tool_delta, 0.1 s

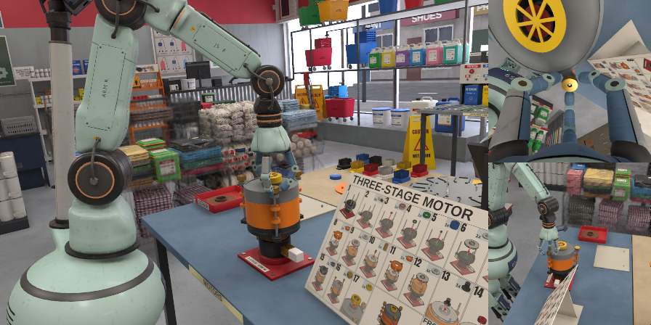R 49 284 898, 0 100 0, 63 0 -78, 33, tips 0 -24 146, 21 12 146, -22 12 146. Base. Camera 1327, -2 24 97, 100 8 0

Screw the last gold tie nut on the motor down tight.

R500500500500500442499t500500500i500500500m500500500 B500500500
